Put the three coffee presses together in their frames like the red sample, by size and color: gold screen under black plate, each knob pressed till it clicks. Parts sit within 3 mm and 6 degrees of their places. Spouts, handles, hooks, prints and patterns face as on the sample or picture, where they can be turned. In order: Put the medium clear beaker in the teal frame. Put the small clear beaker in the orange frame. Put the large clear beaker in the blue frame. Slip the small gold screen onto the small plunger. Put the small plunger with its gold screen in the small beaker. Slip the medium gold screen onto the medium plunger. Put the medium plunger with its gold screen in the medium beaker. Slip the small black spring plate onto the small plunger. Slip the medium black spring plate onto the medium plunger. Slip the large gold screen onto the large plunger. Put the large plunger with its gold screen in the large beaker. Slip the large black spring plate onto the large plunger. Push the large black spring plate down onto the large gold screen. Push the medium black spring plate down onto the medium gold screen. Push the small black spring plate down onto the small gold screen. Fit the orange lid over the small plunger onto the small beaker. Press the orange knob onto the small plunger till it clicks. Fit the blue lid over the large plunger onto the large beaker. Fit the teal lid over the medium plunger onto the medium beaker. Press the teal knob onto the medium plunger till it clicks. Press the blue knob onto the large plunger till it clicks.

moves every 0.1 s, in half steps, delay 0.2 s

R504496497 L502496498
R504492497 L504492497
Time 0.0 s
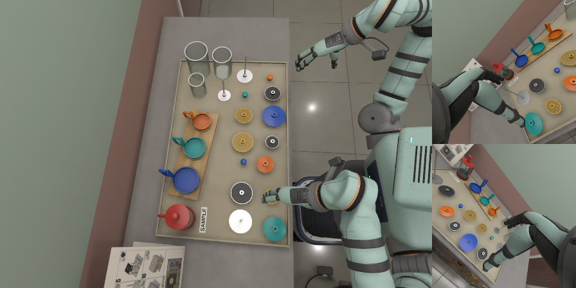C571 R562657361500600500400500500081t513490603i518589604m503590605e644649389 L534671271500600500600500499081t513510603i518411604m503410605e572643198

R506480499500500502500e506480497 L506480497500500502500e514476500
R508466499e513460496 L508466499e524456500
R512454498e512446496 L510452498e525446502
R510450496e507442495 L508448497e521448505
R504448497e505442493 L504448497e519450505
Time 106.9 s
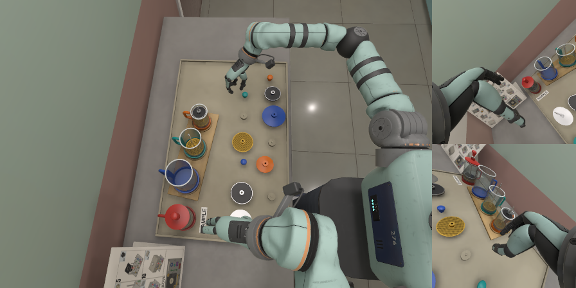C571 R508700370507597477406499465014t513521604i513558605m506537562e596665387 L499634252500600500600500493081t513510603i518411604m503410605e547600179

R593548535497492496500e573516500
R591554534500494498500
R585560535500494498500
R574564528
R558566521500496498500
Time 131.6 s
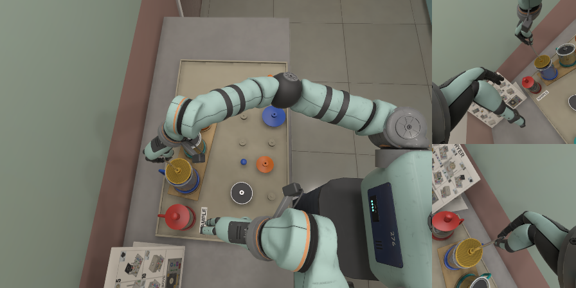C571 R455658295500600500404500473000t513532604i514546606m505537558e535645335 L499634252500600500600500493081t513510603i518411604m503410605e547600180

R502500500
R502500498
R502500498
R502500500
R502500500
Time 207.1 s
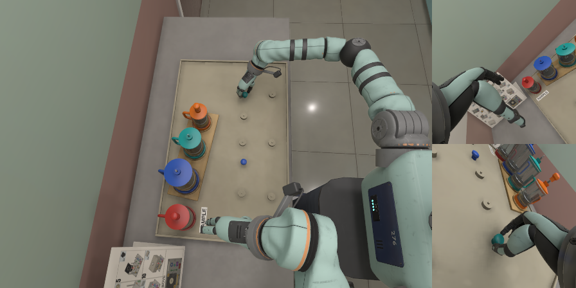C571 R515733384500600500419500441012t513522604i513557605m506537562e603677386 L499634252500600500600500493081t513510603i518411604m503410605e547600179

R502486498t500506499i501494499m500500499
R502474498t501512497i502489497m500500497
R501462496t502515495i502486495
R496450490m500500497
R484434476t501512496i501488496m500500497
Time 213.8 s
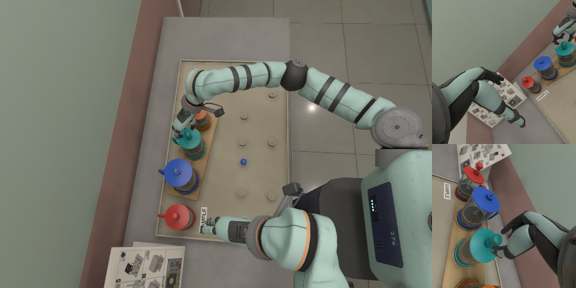C571 R463690327500600500419500441020t512517604i513562605m505537562e549666360 L499634252500600500600500493081t513510603i518411604m503410605e547600180

R573514478t501502500i500498500m501500500
R583528474t500497501i499502501m500500501
R585538474m500500501
R585546474500500498500
R583552472i500502500
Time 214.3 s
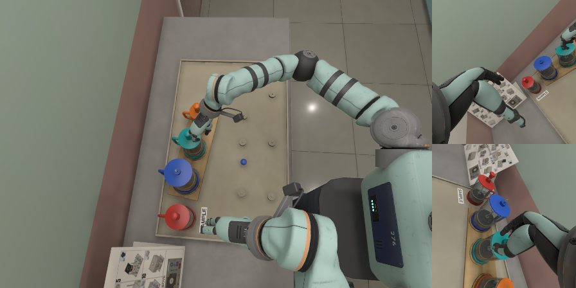C571 R478692322499600500419499441014t513521604i513558605m506536562e559667370 L499634252500600500600500493081t513510603i518411604m503410605e547600179

R579558473
R575564475
R567572479
R560574480500500498500
R546572484
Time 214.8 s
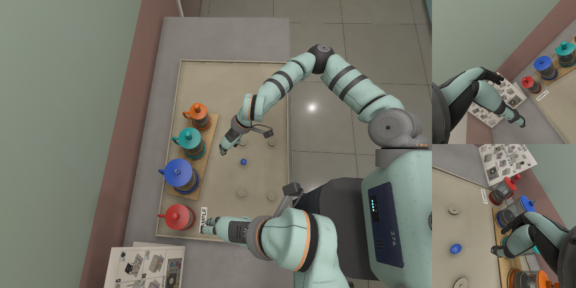C571 R500707315499600500419500442020t512517605i513562606m505536562e573672378 L499634252500600500600500493081t513510603i518411604m503410605e547600180

R531566489
R515550493
R508530497
R504512499
hold
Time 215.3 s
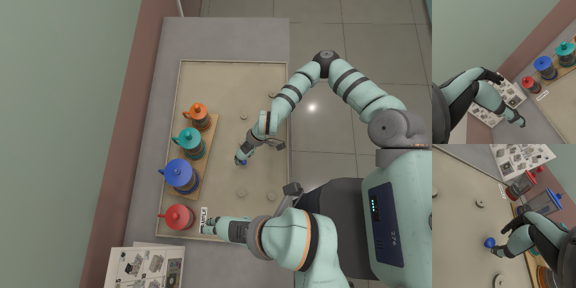C571 R511726312500600500419500442020t512517605i513562606m505536562e580681379 L499634252500600500600500493081t513510603i518411604m503410605e547600180

hold
R502504498t500501500i500499500
R499514496
R500518498
R502516498t500504500i500496500
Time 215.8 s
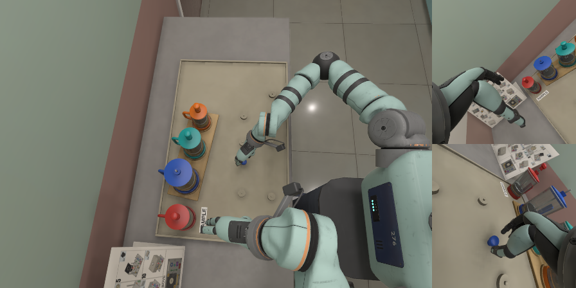C571 R511729312500600500419500442020t512517605i513562606m505536562e581683379 L499634252500600500600500493081t513510603i518411604m503410605e547600180

R502508498t500506500i500494500
Ri500494500
hold
Rt500505499i500494499
Rt501511497i501489497m500500498
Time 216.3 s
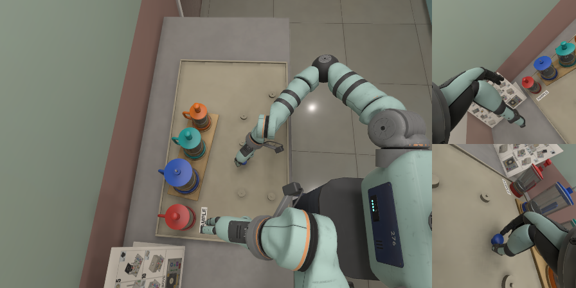C571 R511733312500600500419500442012t513522605i513557606m505536562e581685378 L499634252500600500600500493081t513510603i518411604m503410605e547600180

Rt502517495i503483495m500500497
R502488498i503484495
R502476498t501516495m500500497
R500462498m500500497
R495450497t501515495
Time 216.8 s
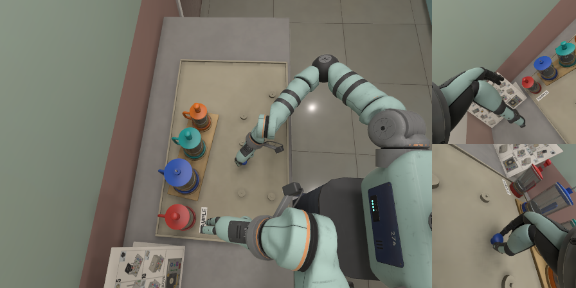C571 R511732312500600500419500442008t513525604i514553605m505537560e581685378 L499634252500600500600500493081t513510603i518411604m503410605e547600180

R485434492t502514496i501486495m500500497
R472420488t502513497i501487496
R457416485t502512497i501488496m500500497
R446418480t501510497i501490497
R438422478t501508498i501493498
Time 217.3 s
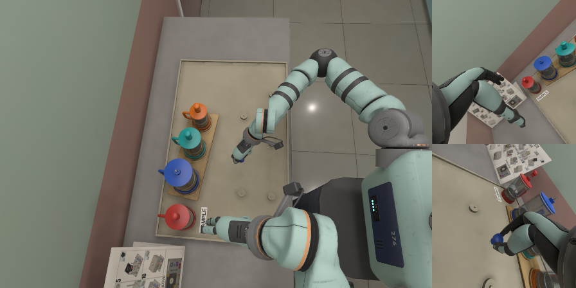C571 R507717310500600500419500442008t513525604i513553605m505537556e575677378 L499634252500600500600500493081t513510603i518411604m503410605e547600180

R433428475t501506498i501495498m500501499
R431432475498502502500t501505499i501496499m500501500
R429436473t500504499i500496499m500500502
R425440474500500502500t500508498i501492498
R420446473t501513496i502487496
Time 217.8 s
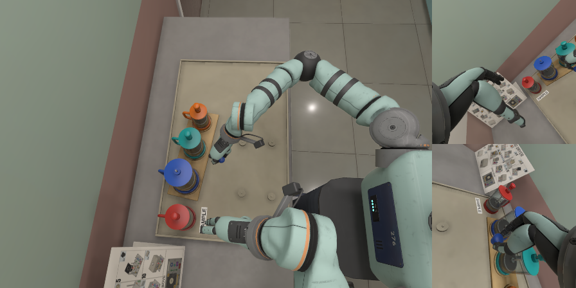C571 R489697305500600500419500442009t513524604i513554605m505537553e559669369 L499634252500600500600500493081t513510603i518411604m503410605e547600180

R418452471t502516495i503484495m500501499
R419458473
R425468476m500501498
R436482478t501516495
R459498484m500500499
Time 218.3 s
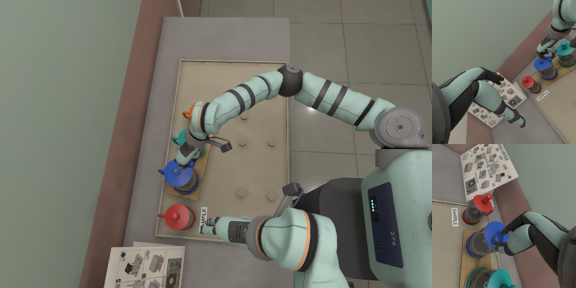C571 R466683298501600500419500442008t513525604i513553605m505537554e542661351 L499634252500600500600500493081t513510603i518411604m503410605e547600180

R481508493
R494506499
Rt502514496i501486495
Rt502513496
Ri501487496
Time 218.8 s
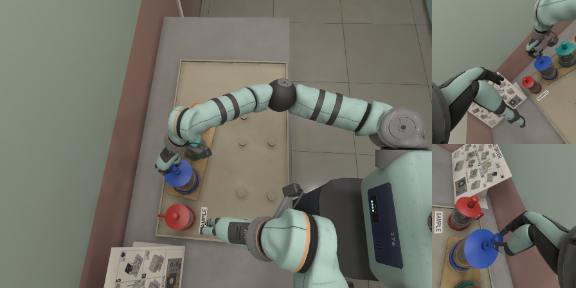C571 R455682294500600500419500442008t512525604i514554605m505538553e536659340 L499634251500600500600500493081t513510603i518411604m503410605e547600179

Rt502511497i502489497
Rt501511497
Rt501510497i502490497
Rt500508498i501491498
Ri501492498
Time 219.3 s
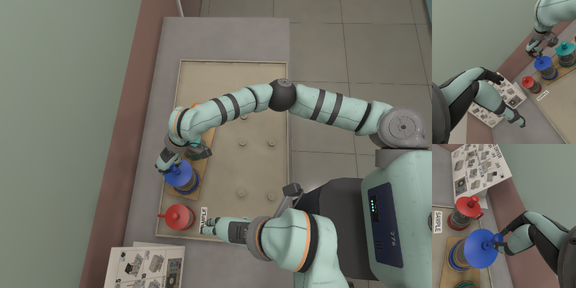C571 R455682294500600500419500442008t513525604i513554605m505538553e536659340 L499634252500600500600500493081t513510603i518411604m503410605e547600179

hold
Rt501506499i501493498
Rt501504499i501495498m500500501
R502500502t500503499i500496499m500499502
R502506502i500497499m500499503
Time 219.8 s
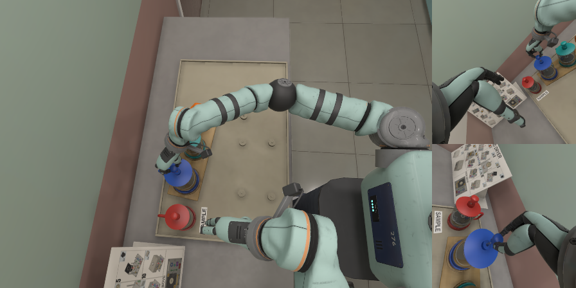C571 R455682295500600500419500442009t513525604i513554606m505538553e536659340 L499634252500600500600500493081t513510603i518411604m503410605e547600180

R502510502t501507498i501494498m500499503
R502510502t501512497i502488497
R504508499t502517495i503484495m500501499
R504506497
R504504499i502484494m500500498
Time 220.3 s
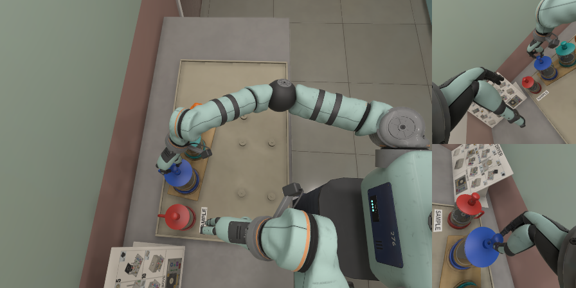C571 R455685295500600500419500442008t513524604i513554605m506536556e537661341 L499634252500600500600500493081t513510603i518411604m503410605e547600180

Rt501515496i501485495m500501498
R502498500t501513496i501486495
Rt501512496i502488496
Rt501509497i502491497m500500499
Rt502518494i503483494m500499501
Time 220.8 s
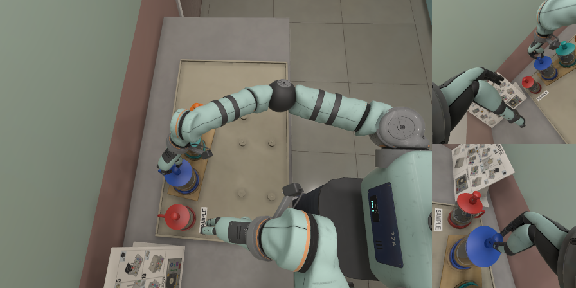C571 R455686295500600500419500442008t513525604i513553605m506538553e537662341 L499634252500600500600500493081t513510603i518411604m503410605e547600179

R504500499t504530487i506471486
R504504499t505538480i507465479
R502508500i508465478m500500499
R502514500t505537479i508465478
R500520500m500501499
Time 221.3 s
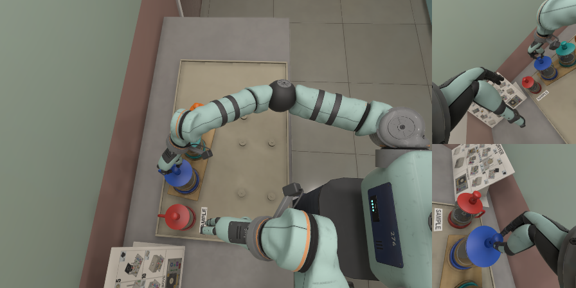C571 R455686295499600500419499442007t513526604i513553605m506537554e537662341 L499634252500600500600500493081t513510603i518411604m503410605e547600180

R498526500
R498530500
R498532500
hold
hold
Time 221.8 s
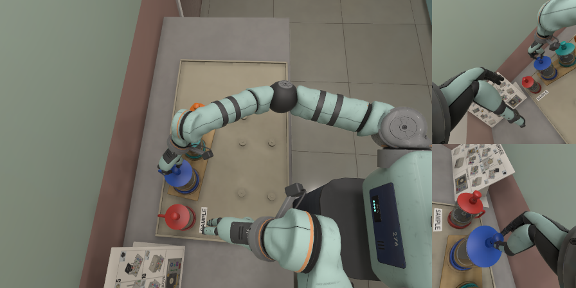C571 R455687295499600499419498442007t513527604i513553605m506538553e537663340 L500634251500600500600500493081t513510603i518411604m503410605e547600180

R498514502
R500500502t504529487i506471486
R500498500t501510497i502490497
Rt500499500i500501500
Ri500502500
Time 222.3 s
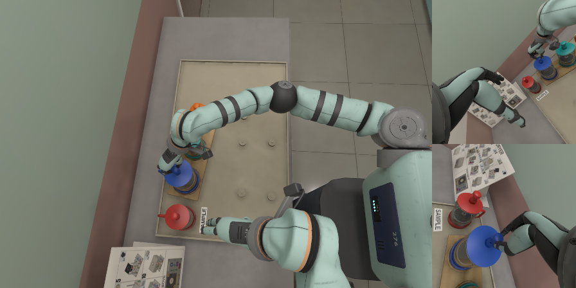C571 R455687295499600500419499442007t513526604i513553605m506538553e536662340 L499634252500600500600500493081t513510603i518411604m503410605e547601180

Rt500499499i500502500
R504500499t500499500i500502500
Rt500494500i500506500m500500501
Rt500493500i500507500m500499504
Rt500494500i500505500m500498506
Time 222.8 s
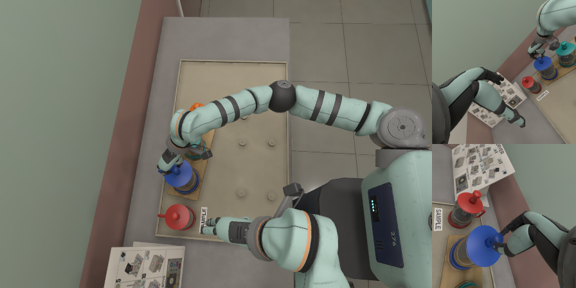C571 R455687295500600500419500442011t513523604i513556605m506538553e537662341 L499634252500600500600500493081t513510603i518411604m503410605e547600180

Rt500497500i500501500m500499506
Rm500500505
Rt500500501m500500504
R502494500
R502484500
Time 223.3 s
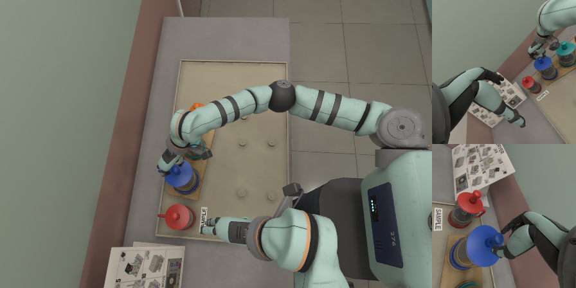C571 R455687295500600500419500442020t513517604i513561605m506536560e537662341 L499634252500600500600500493081t513510603i518411604m503410605e547600179

R506474499t500498500i500502500
R516462497
R528452497t500497500i500503500
R538456498t500497500i500504500
R544464495
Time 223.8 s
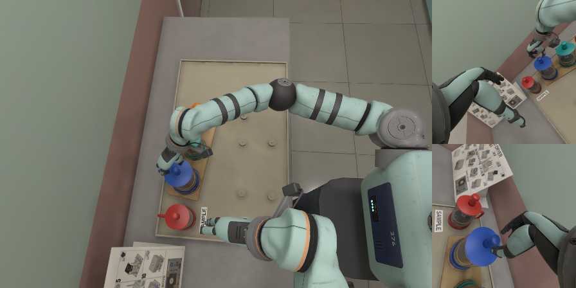C571 R456682295500600500419500442021t513516605i513562605m506536562e537660341 L499634252500600500600500493081t513510603i518411604m503410605e547600180

R544470497t500496500i500505500
R544476497t500498500i500502500
R544478497t500495500i500505500
R546478496t500498500i500502500
R550480496t500494500i500506500
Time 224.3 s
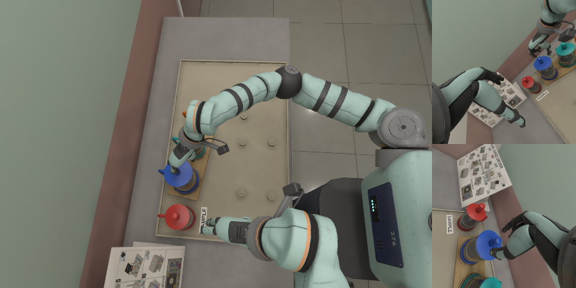C571 R467673294499600500419499442028t512512605i513568605m506536562e541656349 L499634252500600500600500493081t513510603i518411604m503410605e547600180

R552482495t500498500i500501500
R556482495t500494500i500505500
R556486495
R544494497
R530500497
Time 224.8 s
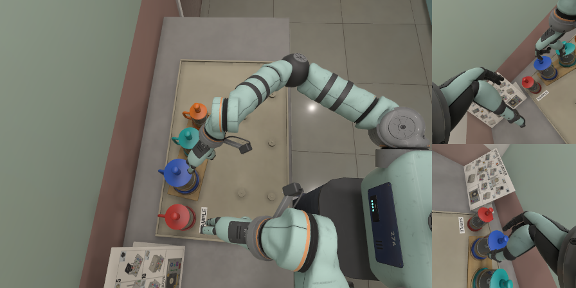C571 R481669293499600500419499442035t512507605i513572605m506536562e546653357 L499634252500600500600500493081t513510603i518411604m503410605e547600180

R516500497
hold
hold
R502498498
hold
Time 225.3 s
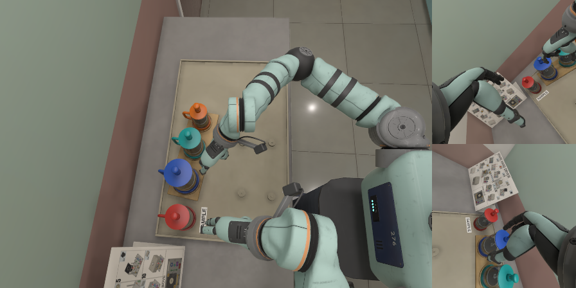C571 R488669293499600500419499442040t512503605i513575605m506536562e549652360 L499634252500600500600500493081t513510603i518411604m503410605e547600180

hold
hold
hold
hold
hold
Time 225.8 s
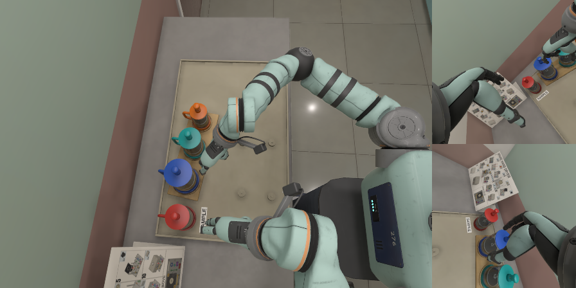C571 R488669293500600500419500442040t512503605i513575605m506536562e549652360 L499634252500600500600500493081t513510603i518411604m503410605e547600180

hold
hold
hold
hold
hold
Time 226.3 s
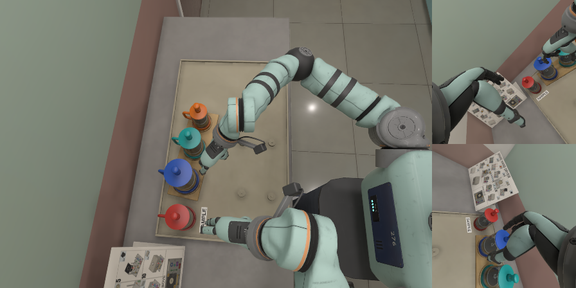C571 R487669293500600500419500442040t512503605i513575605m506536562e549652360 L499634252500600500600500493081t513510603i518411604m503410605e547600180

done
